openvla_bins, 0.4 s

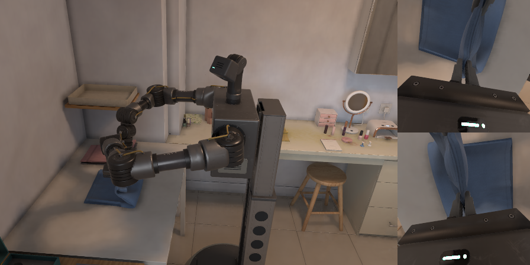R -381 195 1627, -10 97 21, -99 -9 -6, 7. L -384 241 1511, -11 68 73, 99 9 7, 9. Base. Camera 1062, 3 -89 -46

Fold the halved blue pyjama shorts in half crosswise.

101 145 136 128 127 130 10 97 148 138 128 125 130 10 128 128 128
